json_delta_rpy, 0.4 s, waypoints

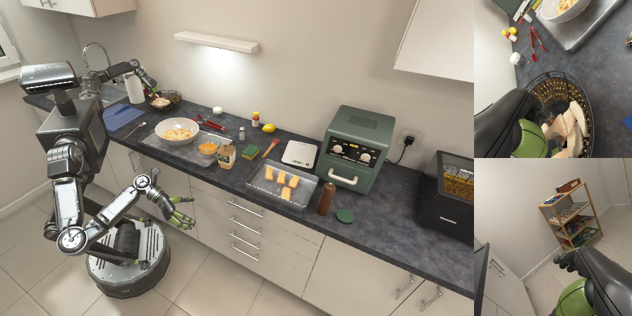R 487 -419 110, 90 -4 -43, -4 -100 0, 96, tips 15 -12 123, 21 106 124, 4 106 126, -13 107 121, -27 101 104. L 280 679 109, 4 19 -98, -78 62 8, 3, tips 15 -34 123, 16 -60 124, 7 -45 63, -10 -41 57, -22 -41 52. Base. Camera 526 -1090 911, 16 76 -63, 98 -20 1

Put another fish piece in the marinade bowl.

{"right": {"position": {"x": -0.7, "y": -0.1, "z": 0.3}, "thumb": {"thumb_x": -0.2, "thumb_y": -0.6, "thumb_z": 0.2}, "index": {"index_x": -0.1, "index_y": 0.1, "index_z": 0.1}, "middle": {"middle_x": 0.0, "middle_y": 0.2, "middle_z": 0.0}, "ring": {"ring_x": 0.1, "ring_y": -0.9, "ring_z": 0.0}, "little": {"little_x": -0.8, "little_y": 3.1, "little_z": -1.9}}, "left": {"position": {"x": -1.0, "y": 0.7, "z": 28.0}, "rotation": {"roll": -1.6, "pitch": -6.3, "yaw": -0.1}, "grip": 0.00, "thumb": {"thumb_x": 0.8, "thumb_y": -7.9, "thumb_z": -2.3}, "index": {"index_x": 1.1, "index_y": 8.0, "index_z": -2.5}, "middle": {"middle_x": 0.0, "middle_y": -0.2, "middle_z": 0.1}, "ring": {"ring_x": 0.0, "ring_y": -2.0, "ring_z": -1.0}, "little": {"little_x": 0.1, "little_y": -0.9, "little_z": -0.8}}}
